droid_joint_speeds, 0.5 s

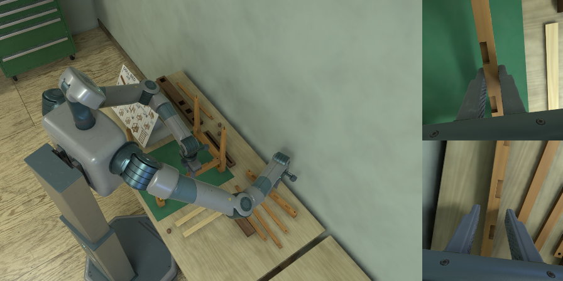R joints 38 43 -37 63 -127 83 103, 628 -520 826, 0 0 -100, -99 15 0, 42. L joints 67 -7 -106 94 -114 79 -90, 399 -169 882, 1 0 -100, -29 -96 0, 20. Torso joints 874. Base. Camera -289 -832 2448, 47 37 -80, 64 -77 2

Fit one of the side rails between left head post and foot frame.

[0.00, 0.00, 0.00, 0.00, 0.00, 0.00, 0.00, 0.68, -0.06, -0.01, -0.05, -0.08, -0.05, -0.06, -0.03, 0.99, 0.000, 0.000, 0.000, 0.000]
